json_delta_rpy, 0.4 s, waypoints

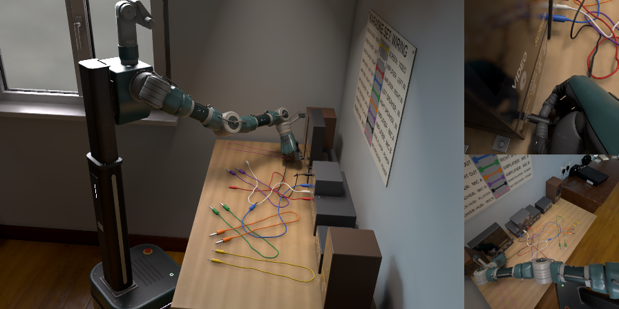R 681 -385 811, 48 -30 -83, -76 -61 -23, 0, tips 16 36 106, 18 57 108, 6 45 63, -10 43 56, -22 42 51. Base. Camera -752 -1525 1767, 59 66 -46, 76 -65 2

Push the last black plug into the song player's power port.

{"arm": {"position": {"x": 7.7, "y": -8.6, "z": 3.3}, "rotation": {"roll": -2.2, "pitch": -1.9, "yaw": -0.1}, "thumb": {"thumb_x": 4.1, "thumb_y": 19.1, "thumb_z": -12.3}, "index": {"index_x": 4.9, "index_y": -19.9, "index_z": -14.5}, "middle": {"middle_x": 0.0, "middle_y": 0.0, "middle_z": -0.6}, "ring": {"ring_x": -0.5, "ring_y": -0.4, "ring_z": -0.8}, "little": {"little_x": 0.5, "little_y": 0.0, "little_z": 0.1}}, "base": {"forward": -0.2, "left": 0.1, "turn_left": 0.0}}
